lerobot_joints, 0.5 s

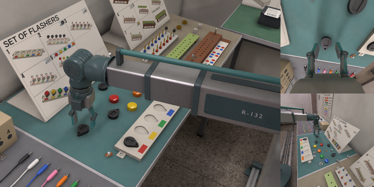R joints -8 85 106 93 0 -85 81, 700 90 43, 0 0 -100, -96 -30 0, 50. Torso joints 623. Camera 213 649 771, 35 -69 -63, -86 -50 6
{"j1.pos": -7.8, "j2.pos": 84.7, "j3.pos": 106.2, "j4.pos": 93.3, "j5.pos": 0.1, "j6.pos": -84.9, "j7.pos": 80.7, "grip.pos": 52, "t1.pos": 623.4}

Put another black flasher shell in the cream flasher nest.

{"j1.pos": -7.8, "j2.pos": 84.3, "j3.pos": 108.6, "j4.pos": 95.7, "j5.pos": 0.1, "j6.pos": -84.6, "j7.pos": 82.6, "grip.pos": 52, "t1.pos": 623.3}
